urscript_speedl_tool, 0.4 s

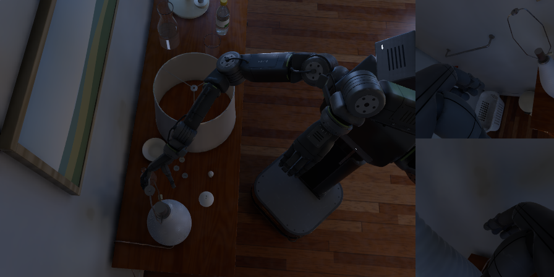R -160 1250 299, 5 54 -84, -100 -3 -8, 81, tips 12 -11 103, 18 86 105, 3 90 105, -10 90 102, -23 85 87. L 209 793 270, 0 100 0, 76 0 65, 81, tips 13 10 103, 18 -89 104, 3 -89 105, -11 -90 102, -24 -88 86. Camera 1554, 1 93 36, 100 -1 0

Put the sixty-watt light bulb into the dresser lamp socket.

speedl(in_tool([-0.069, 0.003, -0.009, -0.31, -0.58, -0.16]), a=5) # right
rq_move(0) # right
set_thumb([0.000, 0.000, 0.000]) # right
set_index([0.000, 0.000, 0.000]) # right
set_middle([0.000, 0.000, 0.000]) # right
set_ring([0.000, 0.000, 0.000]) # right
set_little([0.000, 0.000, 0.000]) # right
speedl(in_tool([0.000, 0.000, 0.000, 0.00, 0.00, 0.00]), a=5) # left
rq_move(0) # left
set_thumb([0.000, 0.000, 0.000]) # left
set_index([0.000, 0.000, 0.000]) # left
set_middle([0.000, 0.000, 0.000]) # left
set_ring([0.000, 0.000, 0.000]) # left
set_little([0.000, 0.000, 0.000]) # left
